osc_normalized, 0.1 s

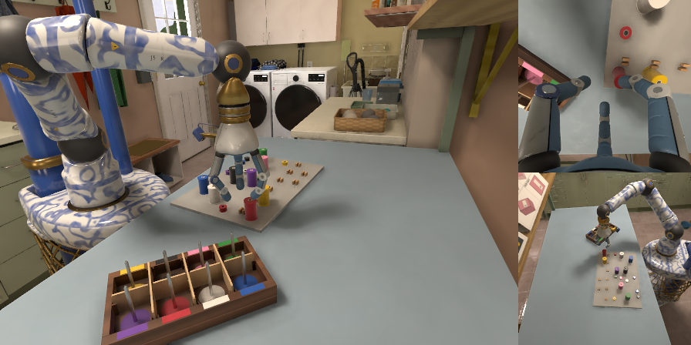R 515 94 95, 0 -1 -100, 34 94 0, 47, tips 0 -32 147, 27 16 146, -27 16 146. Base. Camera 876 -316 365, -55 74 -39, 81 58 -5

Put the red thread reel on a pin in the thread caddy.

[-0.003, 0.052, -0.039, -0.003, 0.004, 0.008, 0.33, 0.000, 0.000, 0.000, 0.000, 0.000, 0.000, 0.000, 0.000, 0.000, 0.000, 0.000, 0.000]
